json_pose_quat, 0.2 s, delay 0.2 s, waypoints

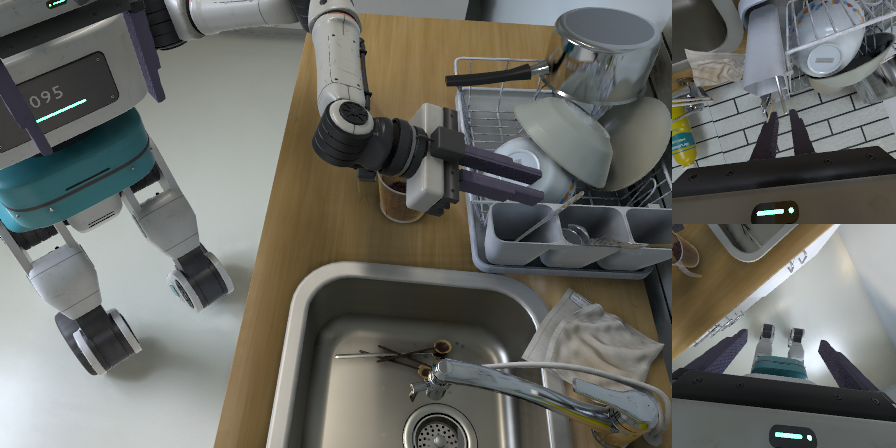R 372 21 426, 0 0 -100, 0 -100 0, 128. L 708 418 315, 60 72 -35, -71 68 18, 21. Camera 917 -77 869, -46 38 -80, 63 78 1
{"right": {"position": [0.372, 0.021, 0.426], "rotation": [0.000, -1.000, 0.000, 0.000], "gripper": 0.128}, "left": {"position": [0.708, 0.418, 0.315], "rotation": [0.493, -0.276, 0.772, 0.291], "gripper": 0.021}}

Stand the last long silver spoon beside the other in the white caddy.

{"left": {"position": [0.699, 0.377, 0.324], "rotation": [0.320, -0.047, 0.884, 0.339]}}
